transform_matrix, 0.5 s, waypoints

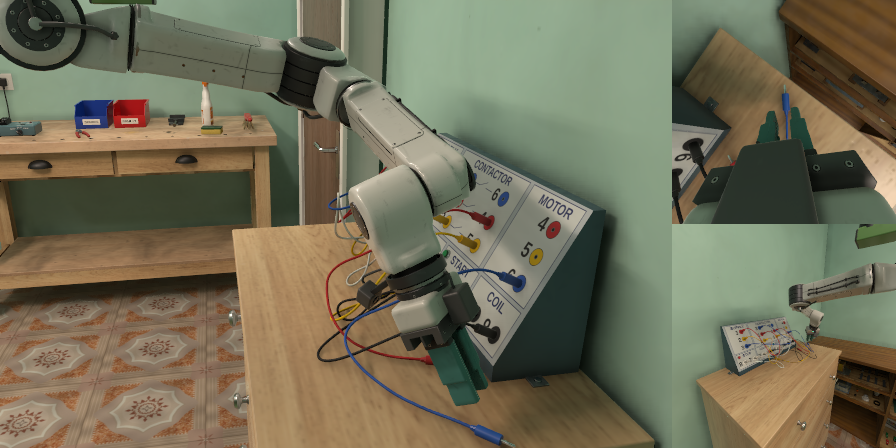R 810 -347 59, 36 -34 -87, -68 -73 0, 20. Base. Camera 544 -862 451, 20 92 -33, 98 -21 1
matrix: 0.632 -0.685 0.363 0.810 -0.597 -0.729 -0.336 -0.347 0.494 -0.004 -0.869 0.059; gripper: 0.020
base: 0.000 0.000 0.000

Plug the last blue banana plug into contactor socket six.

matrix: 0.566 -0.759 0.322 0.825 -0.660 -0.651 -0.375 -0.364 0.494 0.000 -0.869 0.019
